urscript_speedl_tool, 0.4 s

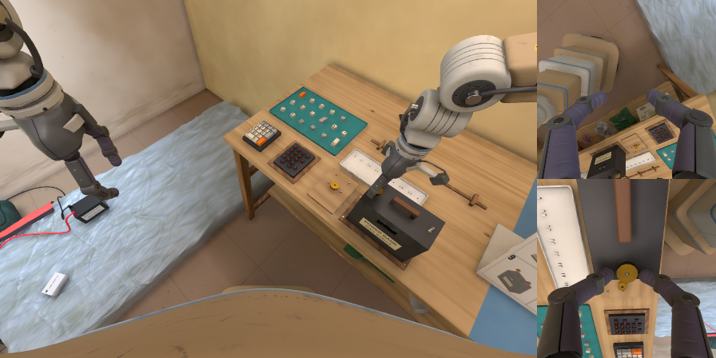R 274 490 289, 0 100 0, -76 0 -65, 30, tips 0 -24 146, 0 23 147. L -261 320 213, 0 100 0, -26 0 97, 47, tips 0 32 146, 0 -32 147. Base. Head 0 57. Camera 643, 0 84 54, 100 0 0

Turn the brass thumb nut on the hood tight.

speedl(in_tool([0.001, 0.001, 0.012, -0.01, 0.00, -1.99]), a=5) # right
rq_move(195) # right
set_thumb([0.000, 0.000, 0.000]) # right
set_index([0.000, 0.000, 0.000]) # right
speedl(in_tool([0.000, 0.000, 0.000, 0.00, 0.00, 0.00]), a=5) # left
rq_move(161) # left
set_thumb([0.000, 0.000, 0.000]) # left
set_index([0.000, 0.000, 0.000]) # left
set_base([0.000, 0.000, 0.000])
set_head([0.00, 0.00])
